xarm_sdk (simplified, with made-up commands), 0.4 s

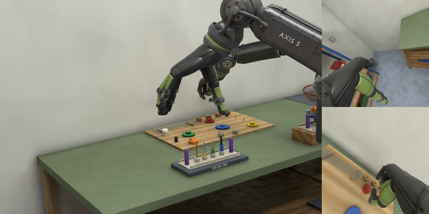R 569 -553 953, 4 -2 -100, 79 -61 4, 17, tips 17 24 107, 17 69 108, 6 44 74, -10 40 66, -21 39 59. L 312 474 1224, 0 0 -100, -100 0 0, 96, tips 15 12 123, 21 -106 124, 4 -106 125, -13 -107 122, -28 -104 102. Base. Camera 6 1472 1517, 34 -90 -26, -94 -34 -6
right.set_servo_cartesian([568.8, -553.5, 953.5, 177.5, -0.1, 52.7])
right.set_gripper_position(154)
right.move_thumb(16.7, 24.1, 106.5)
right.move_index(16.9, 69.3, 107.7)
right.move_middle(6.0, 43.7, 73.9)
right.move_ring(-10.0, 40.3, 66.4)
right.move_little(-21.3, 39.3, 59.3)
left.set_servo_cartesian([312.4, 474.1, 1224.4, 180.0, -0.1, -90.0])
left.set_gripper_position(850)
left.move_thumb(15.0, 12.0, 123.1)
left.move_index(21.1, -105.6, 124.2)
left.move_middle(4.0, -106.2, 125.3)
left.move_ring(-12.6, -106.9, 121.5)
left.move_little(-28.2, -104.4, 102.2)
base.move(0.0, 0.0, 0.0)

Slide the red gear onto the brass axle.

right.set_servo_cartesian([568.9, -575.0, 899.4, 177.2, -0.3, 51.2])
right.move_thumb(16.7, 24.0, 106.6)
right.move_index(16.8, 69.1, 107.7)
right.move_middle(5.7, 43.8, 74.2)
right.move_ring(-10.1, 41.2, 65.6)
right.move_little(-21.0, 39.2, 59.4)
left.set_servo_cartesian([312.4, 474.1, 1224.4, 180.0, 0.0, -90.0])
base.move(0.0, -0.1, 0.0)
